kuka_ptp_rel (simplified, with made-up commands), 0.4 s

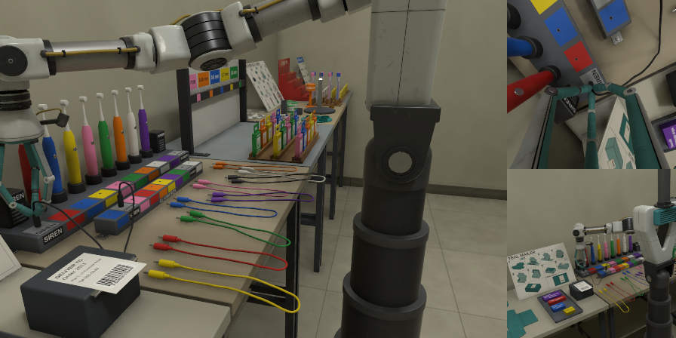R joints 69 -4 -75 51 63 -88 -67, 674 82 76, 1 0 -100, -49 87 -1, 1, tips 0 -5 199, 7 5 199, -6 4 199. Torso joints 432. Base. Camera 45 644 391, 28 -91 -31, -96 -29 -1

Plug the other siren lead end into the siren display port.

PTP_REL {A1 -0.06, A2 -0.47, A3 -0.14, A4 -1.01, A5 -0.01, A6 0.41, A7 -0.41}
GRIP(5.1)
